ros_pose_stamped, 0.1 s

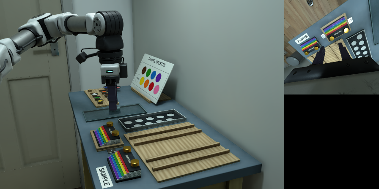R 582 -1 134, 0 0 -100, 23 97 0, 45. Base. Camera 460 -749 407, 26 91 -31, 96 -28 -2
pose: {position: {x: 0.5824, y: -0.0008, z: 0.1340}, orientation: {x: 0.118, y: 0.993, z: -0.002, w: 0.002}}
gripper: {position: 0.0446}
base: {forward: 0.0000, left: 0.0000, turn_left: 0.000}

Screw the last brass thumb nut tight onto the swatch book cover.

finished: true
